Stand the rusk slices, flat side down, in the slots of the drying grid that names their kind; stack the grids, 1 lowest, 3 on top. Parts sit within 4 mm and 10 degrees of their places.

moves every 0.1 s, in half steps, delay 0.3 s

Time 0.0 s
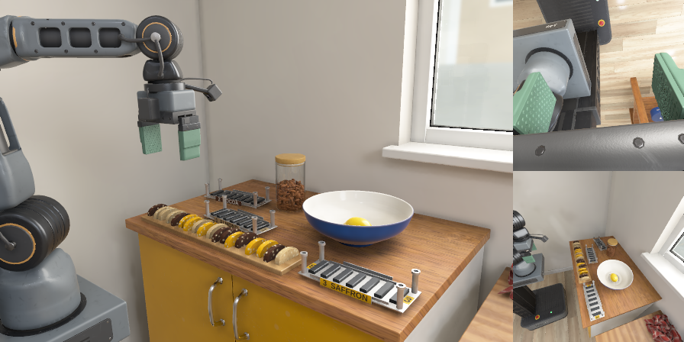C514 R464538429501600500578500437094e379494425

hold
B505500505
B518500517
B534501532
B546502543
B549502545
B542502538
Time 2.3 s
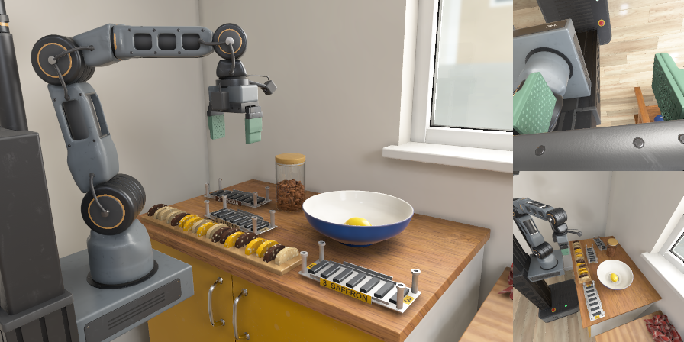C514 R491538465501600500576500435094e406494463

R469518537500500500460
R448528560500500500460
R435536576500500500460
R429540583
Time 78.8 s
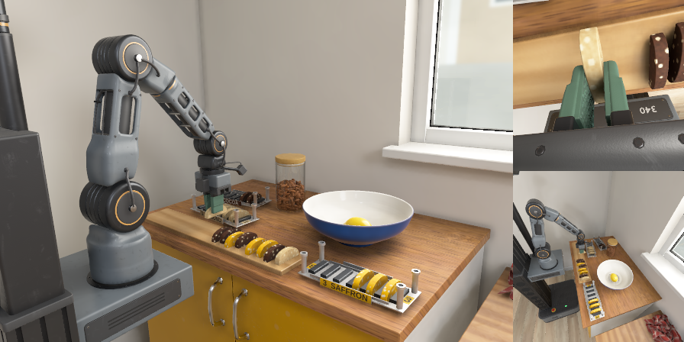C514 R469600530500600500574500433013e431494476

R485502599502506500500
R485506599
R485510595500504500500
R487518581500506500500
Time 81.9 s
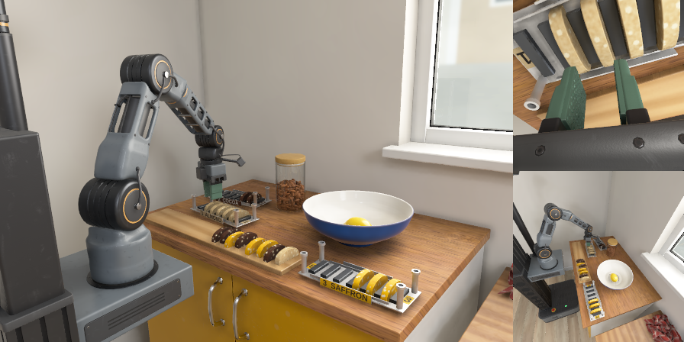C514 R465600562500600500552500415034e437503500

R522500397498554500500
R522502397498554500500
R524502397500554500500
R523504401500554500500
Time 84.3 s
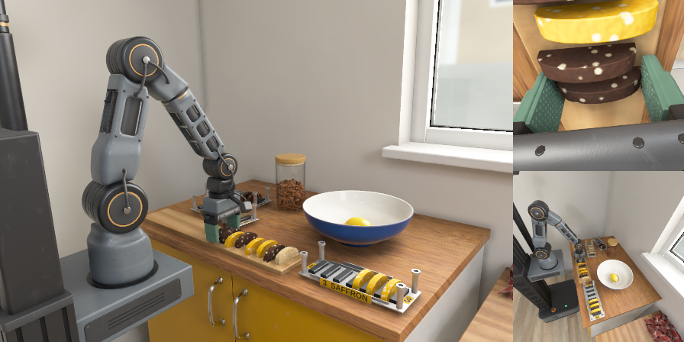C514 R477612510500600499440499420075e437495477

R498498502
R494498504
R488498508
R486500510
R492502508
R498504502500500500507
R500502500
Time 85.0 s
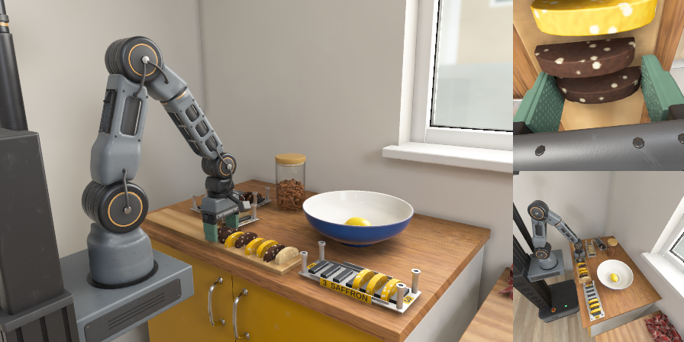C514 R476612511500600499440499420075e437495477

hold
hold
hold
hold
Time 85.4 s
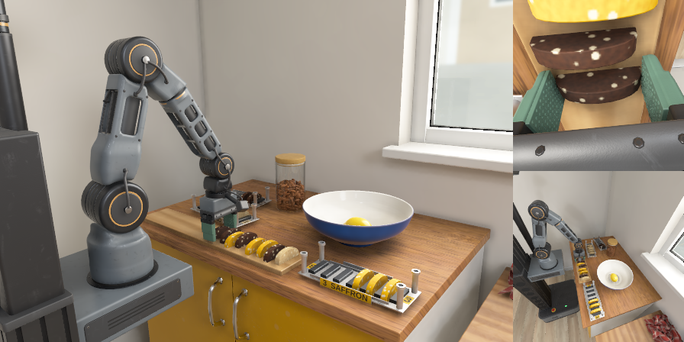C514 R475612512500600499440499420079e437495477

R500488500
R500478500500494500460
R500472500502472500460
R500474500502446500460
R500474500500434500500
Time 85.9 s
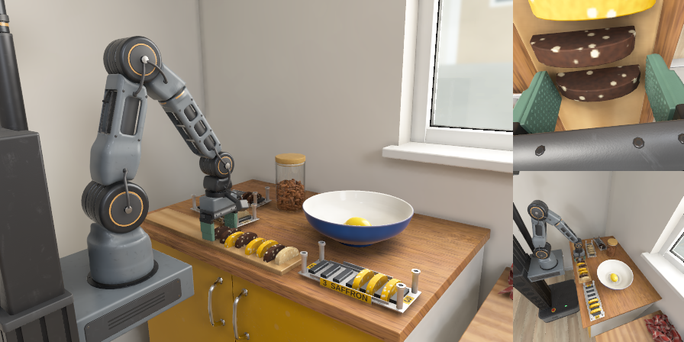C514 R474611512500600499441499420082e436495477

R500474500500432500460
R500474500500430500460
R498474498500430500465
R496476494500432500500
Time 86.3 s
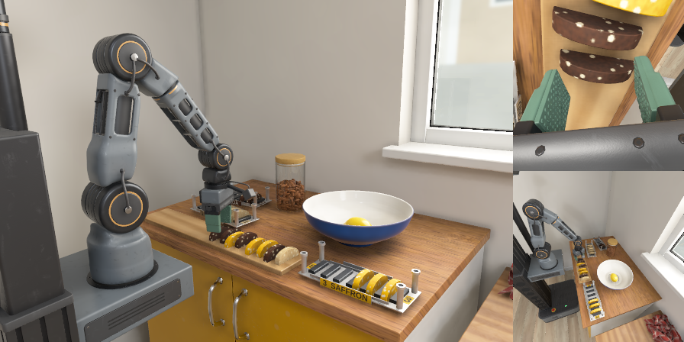C514 R474605512500600499474500403058e432494473

R494478492500430502500
R490488486500430502500
R485500484502432500500
R488512486502432500500
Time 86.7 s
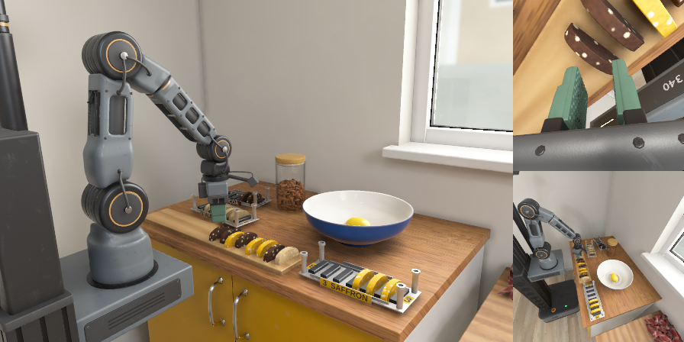C514 R474600511501600500524500403022e428493469

R492518492500436500500
R496514496498458500500
R498506498500482500500
R500500500
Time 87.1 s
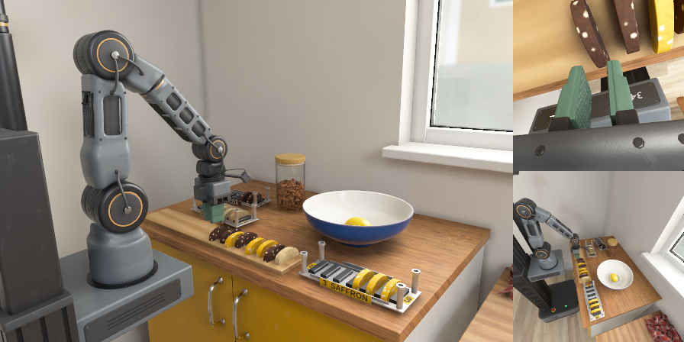C514 R471600509501600501567500426019e425493466

hold
hold
hold
R506510506
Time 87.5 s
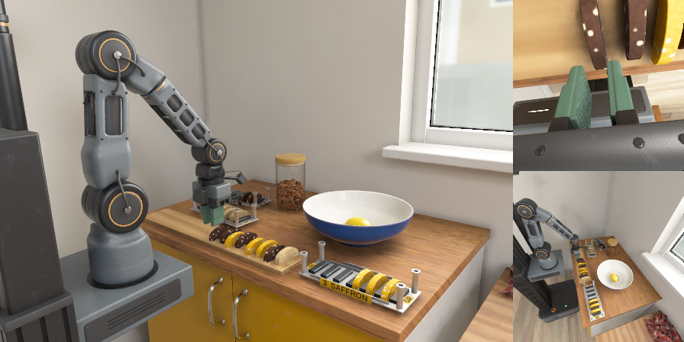C514 R471602508500600501576500435019e426493467

R512524512498500502500
R514538514
R512544512500500500493
R506532506
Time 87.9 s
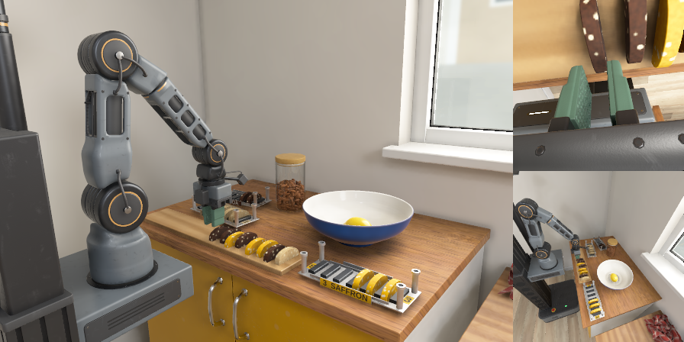C514 R472603509500600500576500435019e427493468

R502514502
R500502500
R500500500
hold
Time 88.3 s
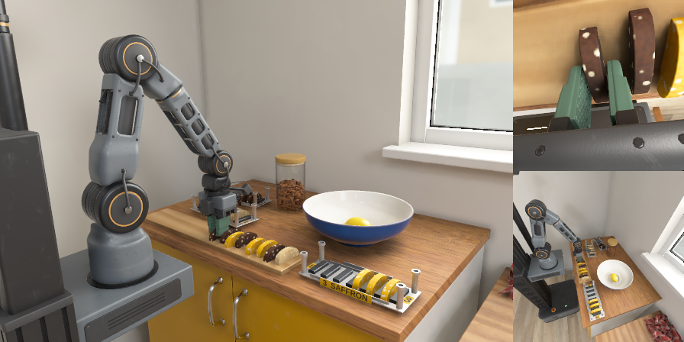C514 R474611511500600500576500435019e434495475

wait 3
R500476500
R500452506
R503436530
R508440560
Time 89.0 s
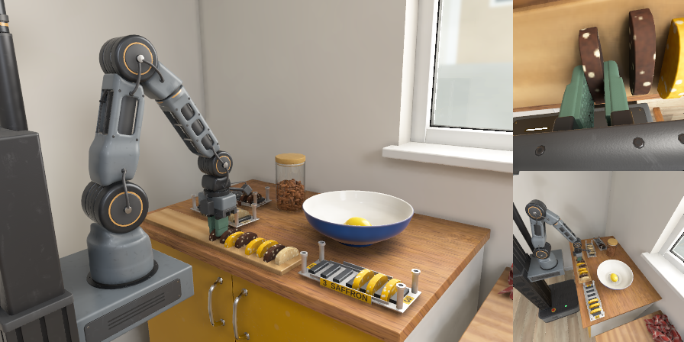C514 R474611511500600500576500435013e435495475

R511458586498498500500
R511480598
R512492604500498500500
R512498604
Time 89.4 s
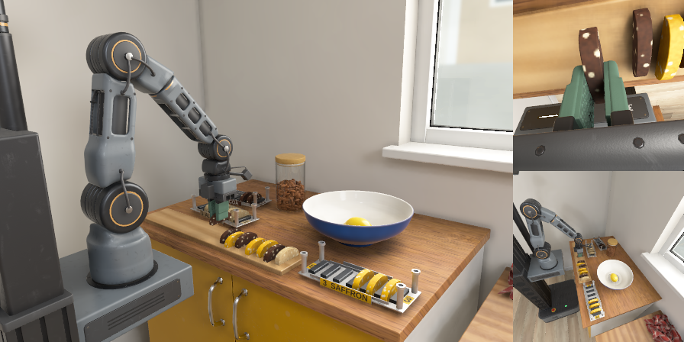C514 R474599517500600500576500435013e430494471

R512500606502498500500
R514502606500496500500
R514502606
R514502606
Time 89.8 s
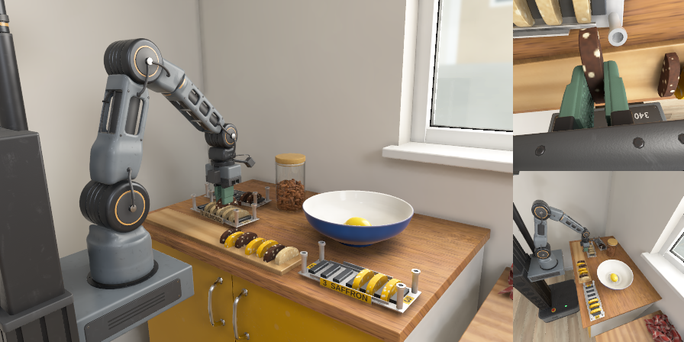C514 R477596538500600499577499436013e436496483

R512502604502498500500
R512502606
R512502606502498500500
R514504606
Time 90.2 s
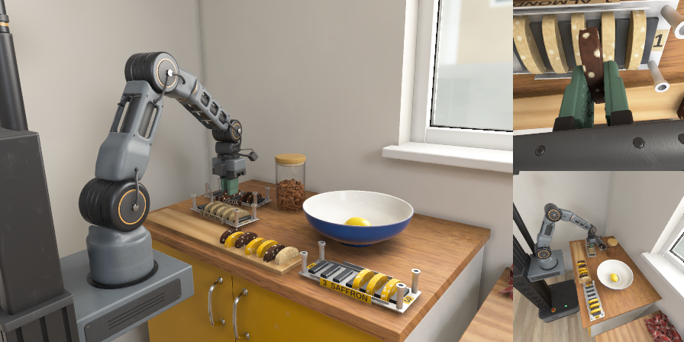C514 R479596560500600499578499438013e442503497

R514510604500498500500
R511520598
R509534578502496500500
R508544552
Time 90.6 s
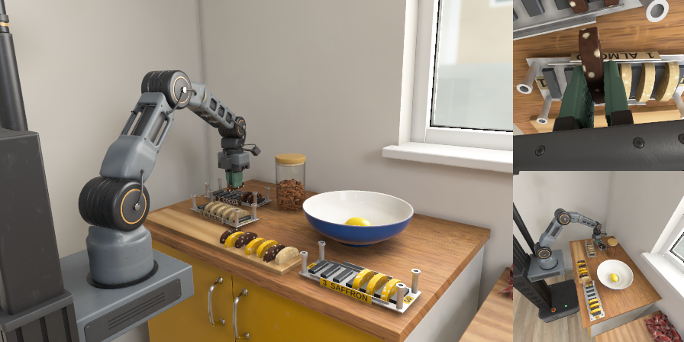C514 R482597582500600499579500439013e447514512

R505546526
R502544508
R500528500
hold
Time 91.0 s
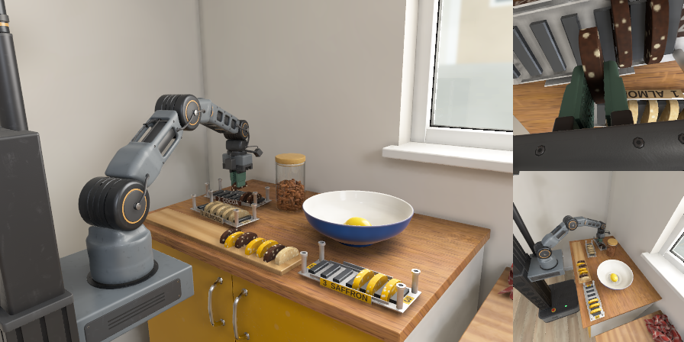C514 R483603598500600499580500440013e450530524

hold
hold
R500508500
R500516500502500500500
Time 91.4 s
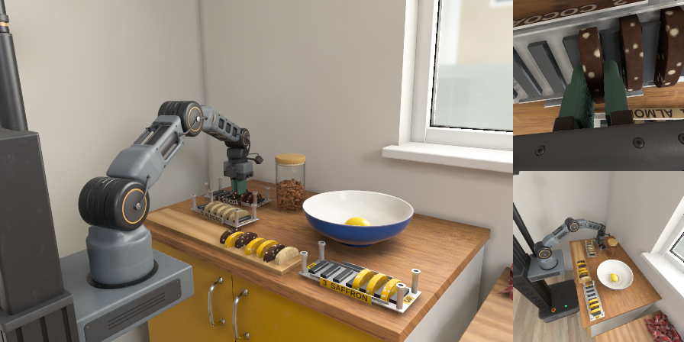C514 R484609599500600500580500440013e451533526

R500516500
R500510500500500500506
hold
R500502500500500500500
hold
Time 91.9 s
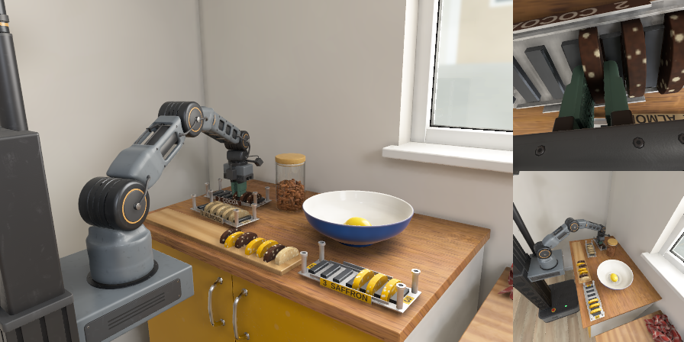C514 R484611599500600501580500440013e451533526

hold
hold
hold
hold
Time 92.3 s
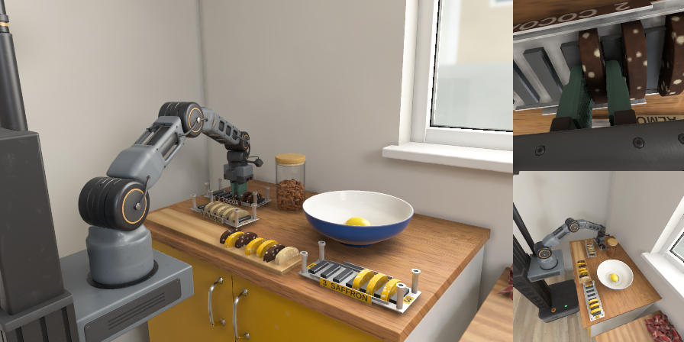C514 R484612599500600500580500440019e451533526

R500476498
R500452492
R499438466
R498446434500502500500
R497462410500504500500
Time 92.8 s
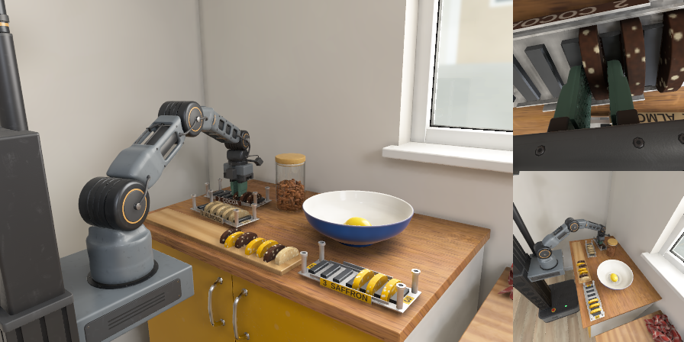C514 R484609599500600500580500440019e451533526

R494480398
R494492396498502500500
R494496394498502500500
R496500394
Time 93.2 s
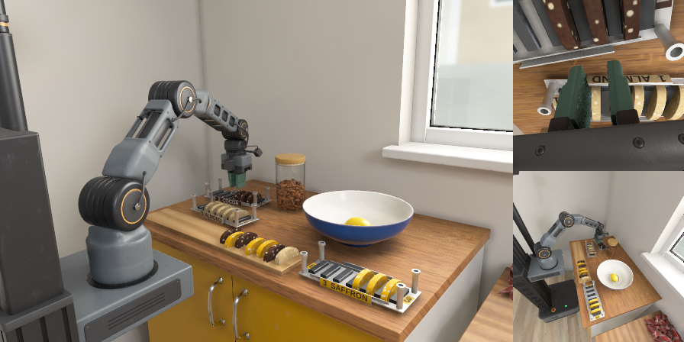C514 R483600585500600501579500439019e448519516

R496500392500504500500
R496500394
R494500396
R496500394498502502500
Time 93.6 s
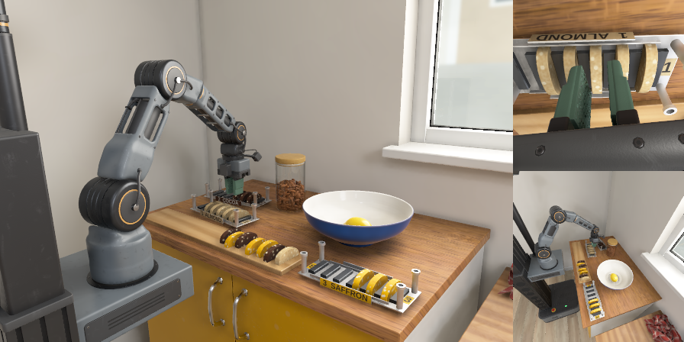C514 R482599563500600501579500438019e445507502

R496500394498504500500
R496500396498504500500
R494500396
R496500396498502500500
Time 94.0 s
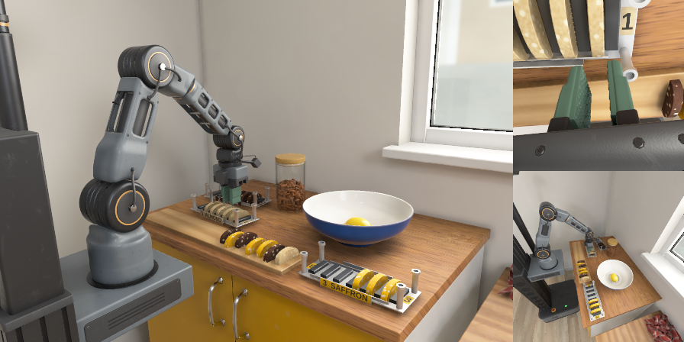C514 R481599541500600501577501436019e440499488

R496502398
R497506410500504500500
R497508424
R498512448498502500500
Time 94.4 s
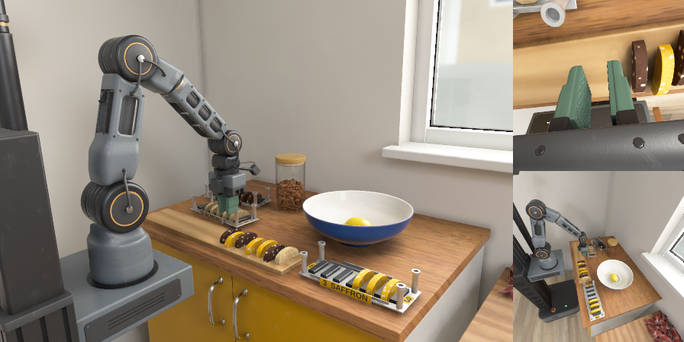C514 R480599519500600500576500435019e434495476

R499514470498502500500
R500510486
hold
hold
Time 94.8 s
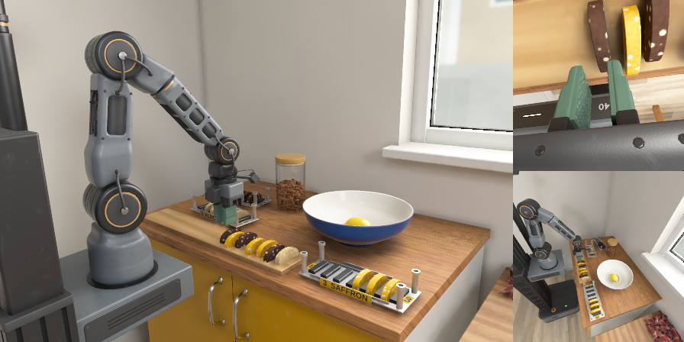C514 R479601505500600500575500433019e429493469

hold
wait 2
R506510506
R512522510
R514536512
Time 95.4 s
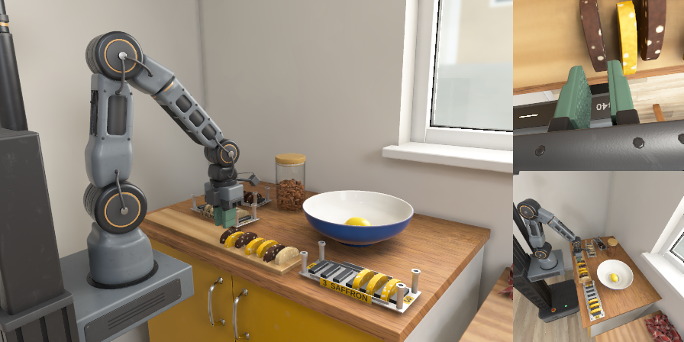C514 R479602504500600500574500433019e429493469

R510542510500500500493
R504532506
R502516502
hold
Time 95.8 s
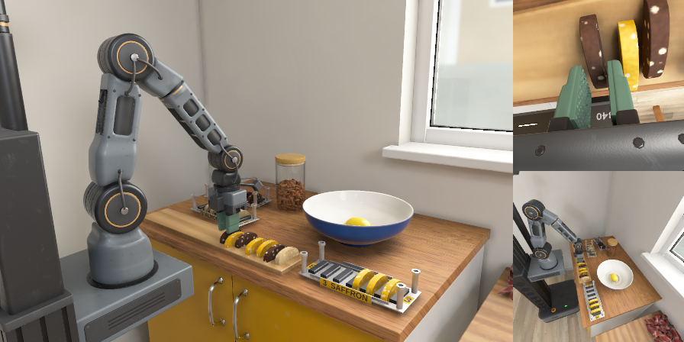C514 R481607506500600500574500433019e434494472

R500500500500500500497
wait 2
R500500500500500500496
R500500500500500500508
hold
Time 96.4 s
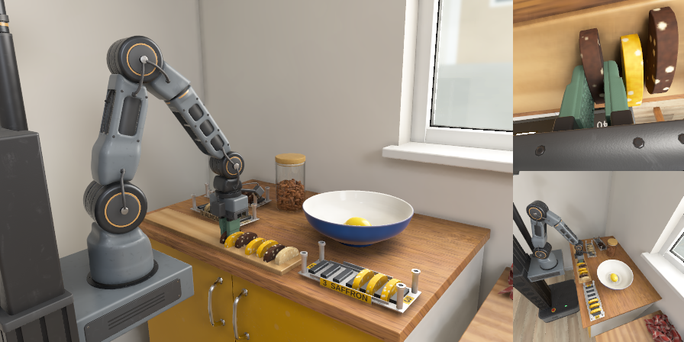C514 R482610507500600500574500433013e438495475

hold
R500476500
R498452506
R497436534500498500500
R498440568
R497458596500498500500
R496480608500496500500
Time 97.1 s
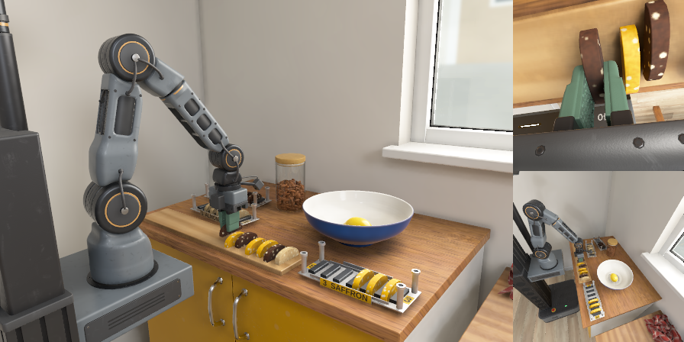C514 R482604508500600500574500433013e434494473

R494492614
R496498618
R496502618502498500500
R494502618502496500500
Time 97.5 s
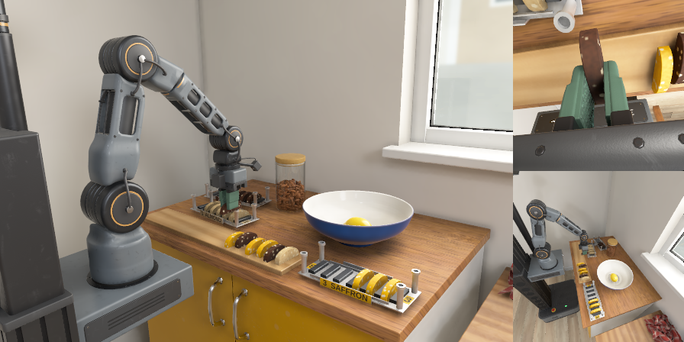C514 R481596527500600499576499435013e434495476

R494502618
R494502618500496500500
R496502618
R496502616502496500500
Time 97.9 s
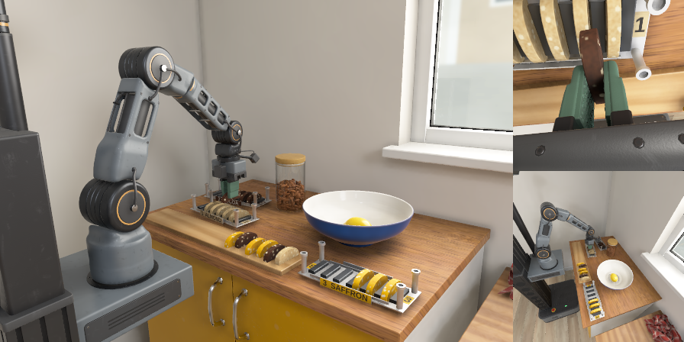C514 R479596552500600499577499436013e440500490

R496504616
R496506618502498500500
R496514618500498500500
R496522612500496500500
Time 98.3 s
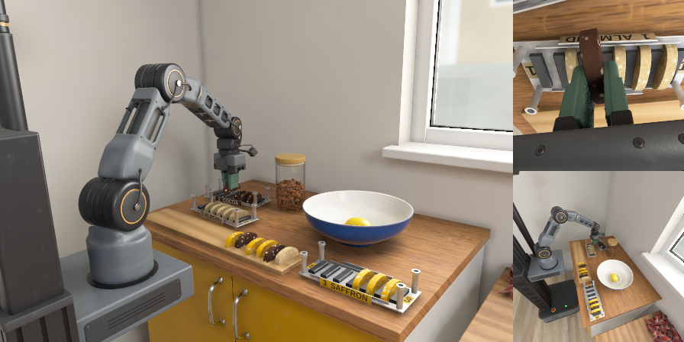C514 R478596576500600499579499438013e444509506

R497536586502496500500
R498546556
R501550526502498500500
R502546508
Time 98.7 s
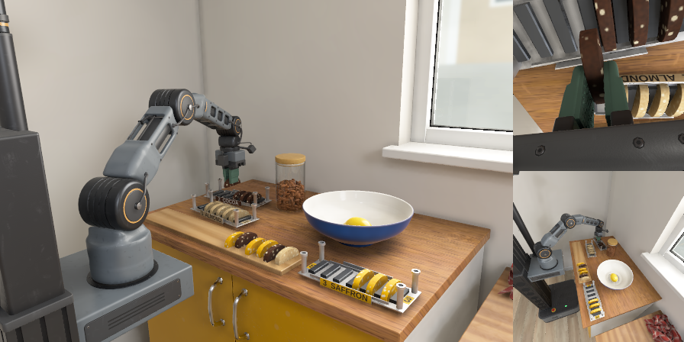C514 R477599599500600499580499440013e446525522

R502530500
hold
hold
R500500500
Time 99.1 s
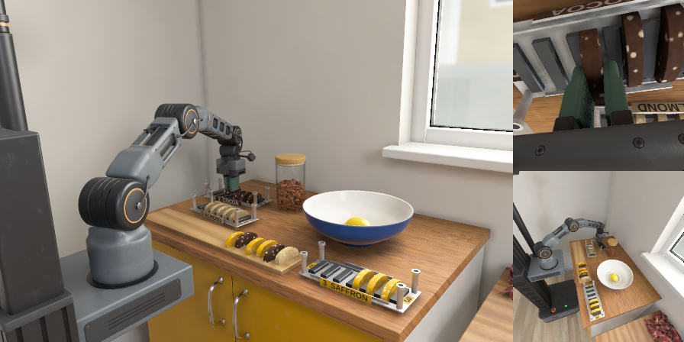C514 R477609604500600500581500441013e448535528

R500502500
R502508500
R502514500500502500500
R502514500
R500508500502500500510
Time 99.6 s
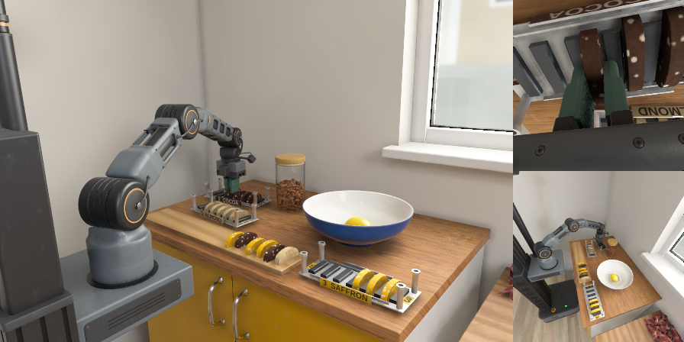C514 R477609604500600500581500441013e448535528

R500504498502500500506
hold
R500500500
hold
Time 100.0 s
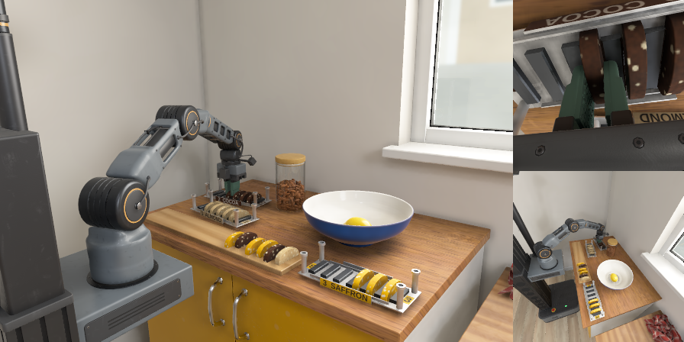C514 R477612604500600501580500440013e448536529

hold
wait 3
R500476500
R502452492500502500540
R503440462500518500540
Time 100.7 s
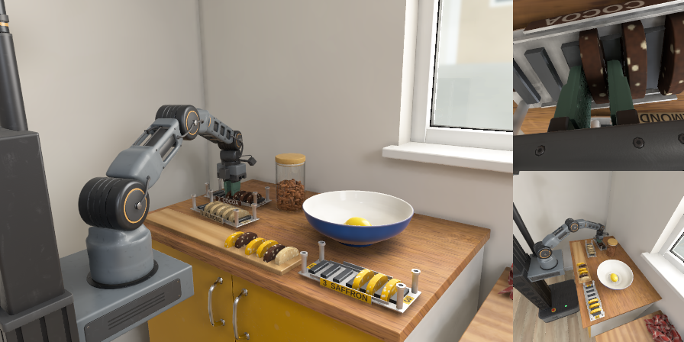C514 R477612604500600501580500440019e448536529

R505446426498534500540
R509462400500542500540
R510480390500544500540
R510494386498546500540
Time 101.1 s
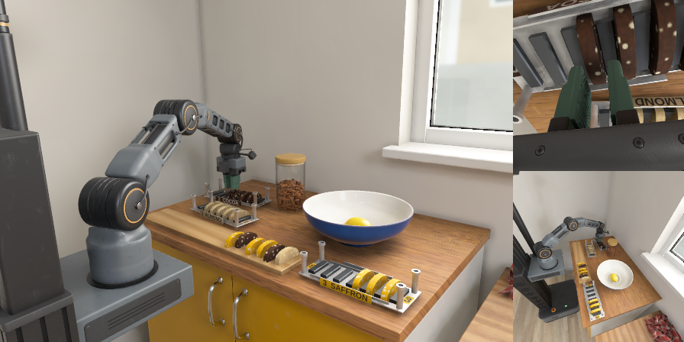C514 R477604601500600501577500436023e447530525

R510498384498546500534
R510500382498544500500
R510500386500544500500
R510500388500544500500
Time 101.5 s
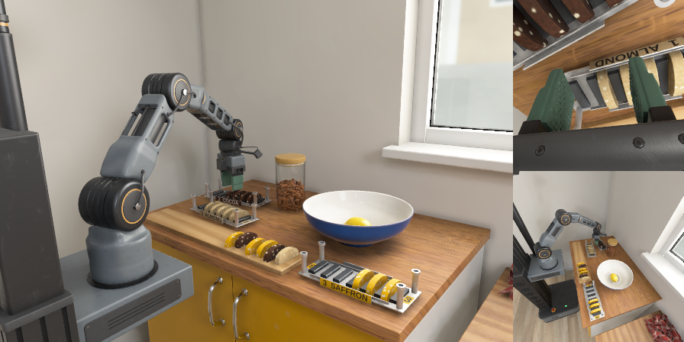C514 R479599580500600501554500416059e445513511

R508500386498544500500
R508498384498544500500
R510500384498544500500
R510500386498544500500
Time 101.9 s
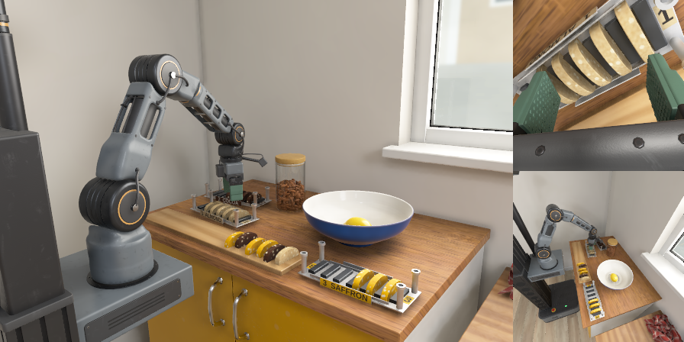C514 R481599556500600501524501403084e443503495

R510500388498544500500
R510500386498546500500
R510502390500544500500
R509506404500544500500
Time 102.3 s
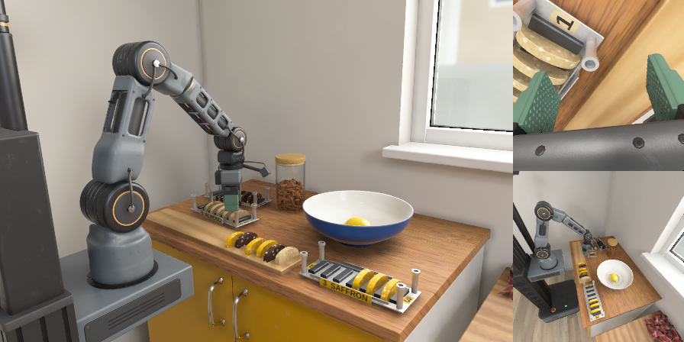C514 R483599532500600500493500400084e438497482

R507508424498544500500
R506510448498544500500
R505512468498542500500
R502508486498526500500
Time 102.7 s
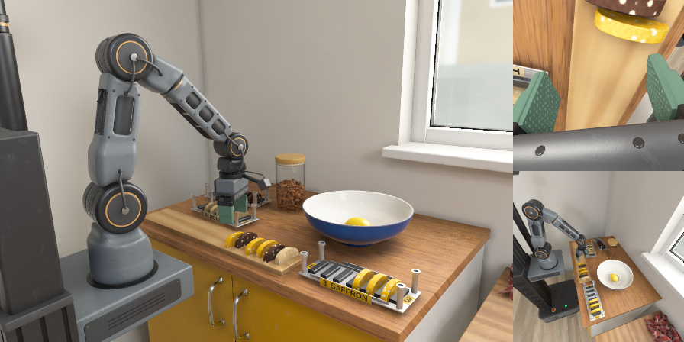C514 R485599509500600501462501408084e433494471

R500504496498510500500
hold
hold
R502512500
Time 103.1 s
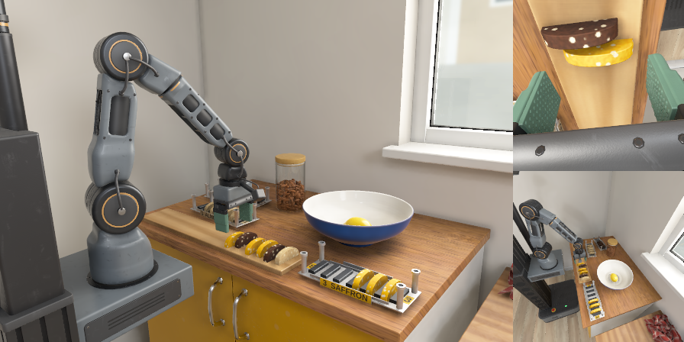C514 R486601501500600500438500422084e432494470

R504528500502500500500
R502546500
R502554500500502500489
R500540500
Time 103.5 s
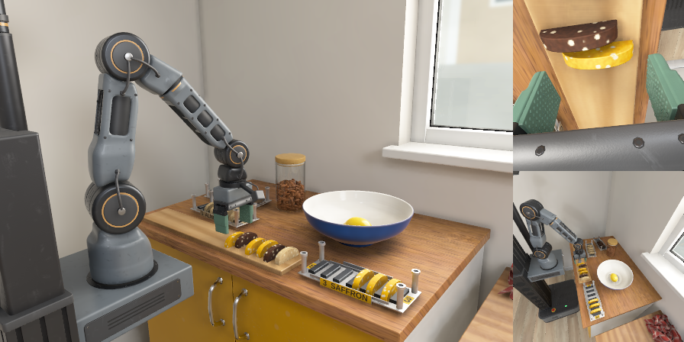C514 R486603501500600500438499422084e433494470

R500520500
hold
hold
hold
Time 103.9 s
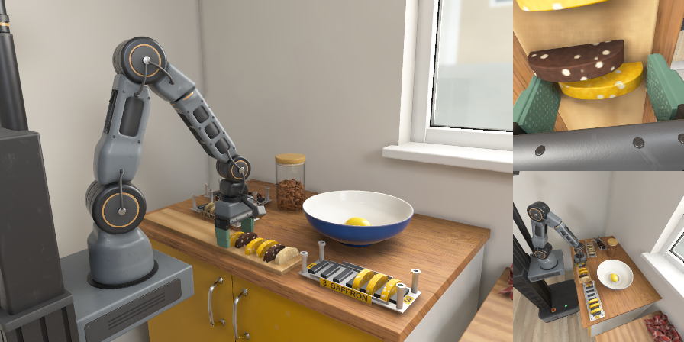C514 R486612502500600500437499422083e440496474

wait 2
R498498502
R494496504
R490498508
R488500510
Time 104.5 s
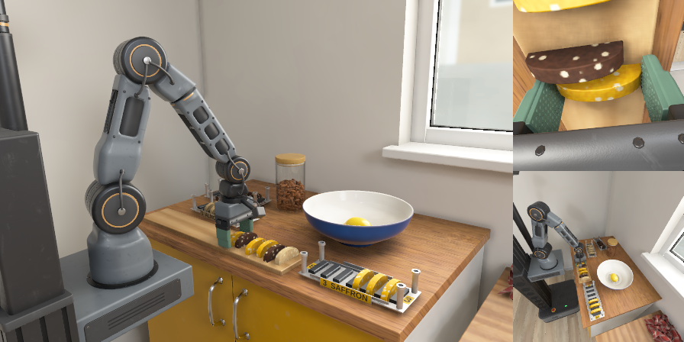C514 R486612501500600500437500422075e441496475

R492502508
R496502504500500500507
hold
hold
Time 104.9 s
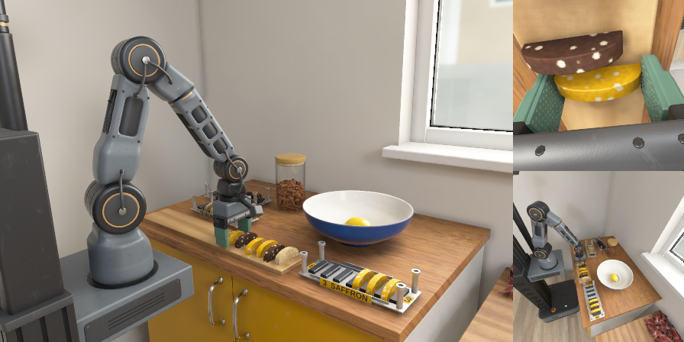C514 R484612503500600500437500422075e440496475

hold
hold
hold
hold
hold
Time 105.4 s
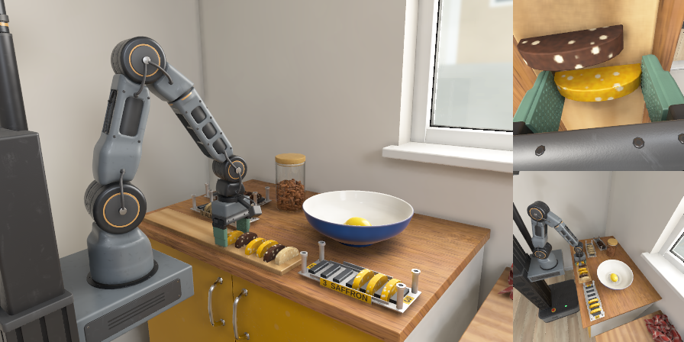C514 R484612503500600500437500422075e440496475

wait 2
R500490500
R500480500500494500460
R500474500500472500460
R500474500500448500460
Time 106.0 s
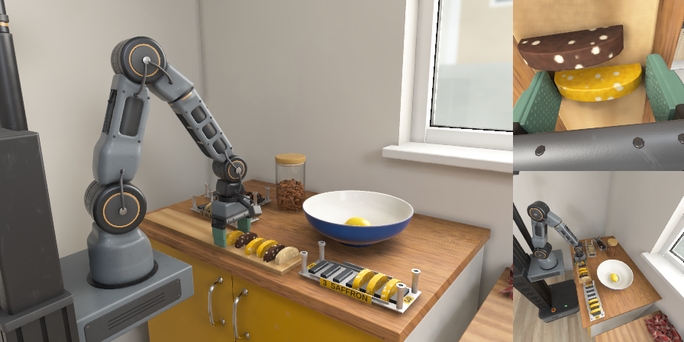C514 R484612503500600500437500422082e440496475

R500474500500434500460
R500476500500430500460
R500476498500430500460
R500476498500430500500
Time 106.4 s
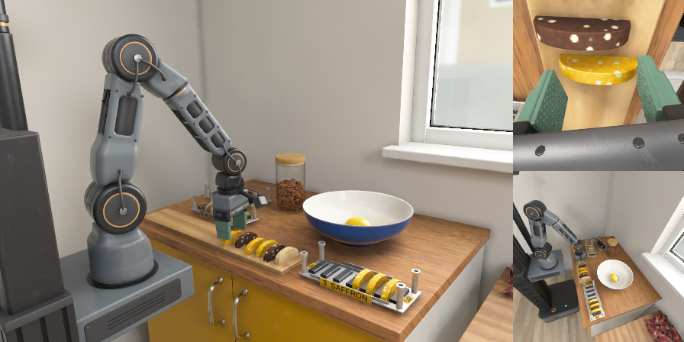C514 R484607503500600500458500409064e436494473

R498476496500432500500
R496478492500430500500
R494488486500430502500
R491498482500430502500
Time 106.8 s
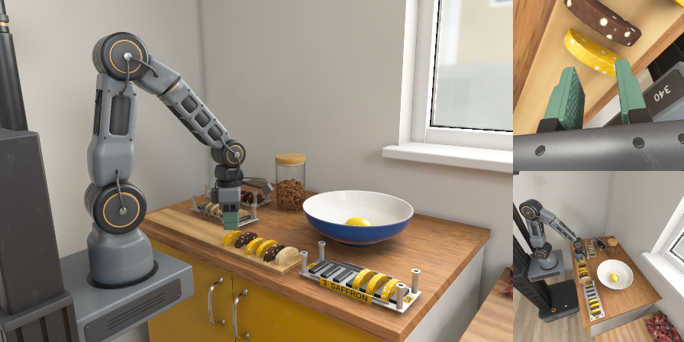C514 R483602503501600500507500400028e432494470

R492510486500432500500
R494516492500436500500
R498514496500458500500
hold
